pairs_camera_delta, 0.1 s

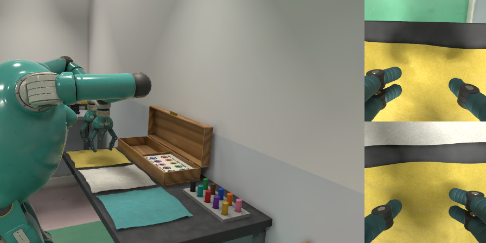R -362 119 1508, -7 98 20, -88 3 -47, 56, tips 0 -37 146, 12 36 146, -12 36 146. L -444 87 1655, -7 98 19, 89 -3 46, 56, tips 0 37 145, 12 -36 146, -12 -36 146. Base. Camera 508, 6 -98 -19

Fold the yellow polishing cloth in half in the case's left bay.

R: position x=-1 y=+21 z=+3 rotation rx=+0.2 ry=+0.1 rz=+0.0 grip=+1 thumb thumb_x=+0 thumb_y=+0 thumb_z=+0 index index_x=+0 index_y=+0 index_z=+0 middle middle_x=+0 middle_y=+0 middle_z=+0 | L: position x=-1 y=+20 z=+4 rotation rx=+0.0 ry=+0.1 rz=-0.1 grip=-1 thumb thumb_x=+0 thumb_y=+0 thumb_z=+0 index index_x=+0 index_y=+0 index_z=+0 middle middle_x=+0 middle_y=+0 middle_z=+0 | base forward=+0 left=+0 turn_left=+0.0
